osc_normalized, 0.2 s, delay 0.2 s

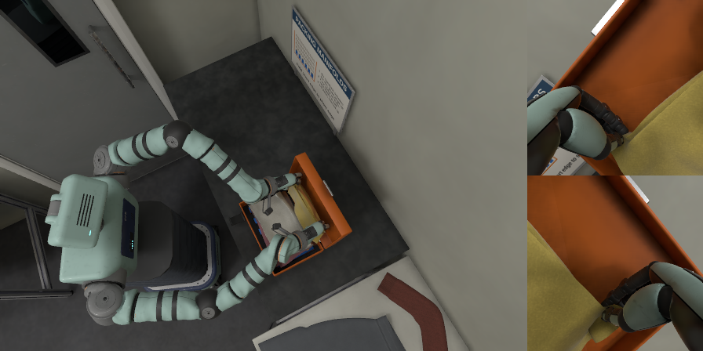R 766 -59 180, 39 15 -91, 85 32 42, 0, tips 12 37 104, 18 46 106, 4 45 106. L 701 109 194, 40 15 -91, -84 -33 -42, 0, tips 8 -40 101, 17 -44 104, 3 -53 104. Base. Camera 627 -246 1319, -3 33 -94, 99 -10 -7

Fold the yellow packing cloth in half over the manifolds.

[-0.007, -0.004, 0.013, 0.000, 0.000, 0.000, 1.00, 0.000, 0.000, 0.000, 0.000, 0.000, 0.000, 0.000, 0.000, 0.000, -0.003, -0.002, 0.023, 0.000, 0.000, 0.000, 1.00, 0.000, 0.000, 0.000, 0.000, 0.000, 0.000, 0.000, 0.000, 0.000, 0.000, 0.000, 0.000]
